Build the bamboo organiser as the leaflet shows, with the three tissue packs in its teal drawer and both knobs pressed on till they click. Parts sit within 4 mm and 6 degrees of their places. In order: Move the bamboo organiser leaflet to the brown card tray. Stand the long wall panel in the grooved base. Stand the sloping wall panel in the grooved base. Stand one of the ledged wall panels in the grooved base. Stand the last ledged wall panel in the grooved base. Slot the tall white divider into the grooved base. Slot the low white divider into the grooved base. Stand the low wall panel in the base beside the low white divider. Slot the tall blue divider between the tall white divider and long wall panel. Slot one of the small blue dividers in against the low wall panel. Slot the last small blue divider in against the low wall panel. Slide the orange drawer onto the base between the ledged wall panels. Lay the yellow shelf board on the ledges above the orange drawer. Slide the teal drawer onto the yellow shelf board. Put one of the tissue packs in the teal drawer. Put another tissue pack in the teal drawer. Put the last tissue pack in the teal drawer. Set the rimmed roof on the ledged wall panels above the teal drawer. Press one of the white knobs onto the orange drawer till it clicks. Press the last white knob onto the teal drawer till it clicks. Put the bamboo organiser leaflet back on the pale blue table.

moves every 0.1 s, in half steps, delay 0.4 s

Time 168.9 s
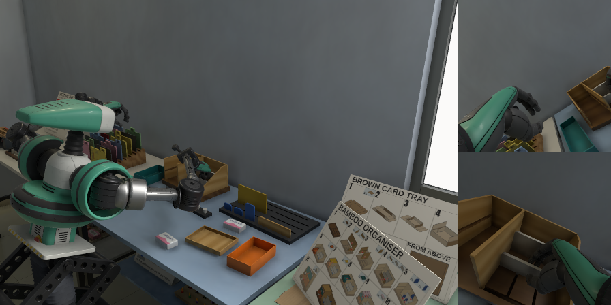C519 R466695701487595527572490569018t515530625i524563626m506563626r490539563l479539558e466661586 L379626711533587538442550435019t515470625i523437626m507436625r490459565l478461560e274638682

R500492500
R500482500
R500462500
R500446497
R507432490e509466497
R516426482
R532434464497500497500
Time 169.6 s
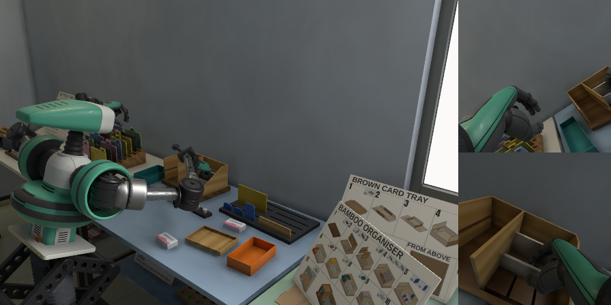C519 R466693701487595527572490569018t515530625i524563626m507563626r490540566l479539560e466661586 L379627711533587538442550435019t515470625i523437626m507436625r490459565l478461560e274638682

R546452447
R564476425494500497500
R576494411493500495500
R581506403493500495500e526494410
R581508403493498495500
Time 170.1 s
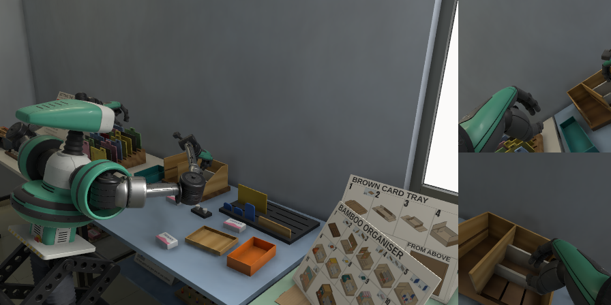C519 R469678697488596527572490569018t515530625i524563626m507564626r490540566l479539560e469654584 L379626711533587538442550435019t515470625i523437626m507436625r490459565l478461560e274638682

R582508403493498495500
R583508404493500495500
R582508403493500495500
R582506403493500495500
R582508403493500495500e496488428
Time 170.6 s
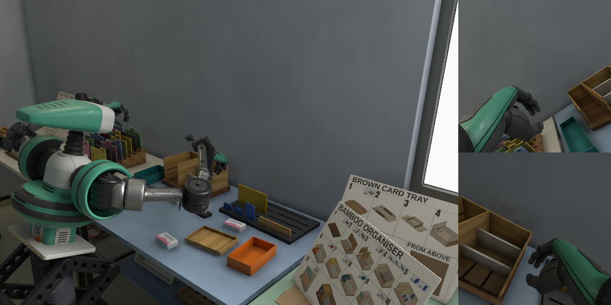C519 R488676675491597522571490569018t515530625i524563626m507564626r490540566l479539560e475652564 L379627711533587538442550435019t515470625i523437626m507436625r490459565l478461560e274638682

R584508403493500495500e493486433
R584508403493500495500e490488439
R582508403493500495500e488490443
R582508403493500495500
R582508403492500494500
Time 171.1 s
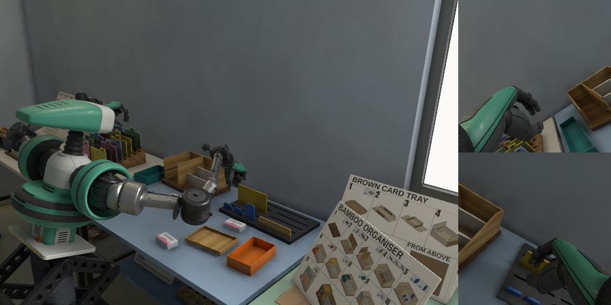C519 R509678651495598517571491570018t515530625i524563626m507564626r490540566l479539560e476652544 L379626711533587538442550435019t515470625i523437626m507436625r490459565l478461560e274638682

R582508403492500494500
R579512405493500495500
R570520416496500496500
R558532433496500496500
R540540452
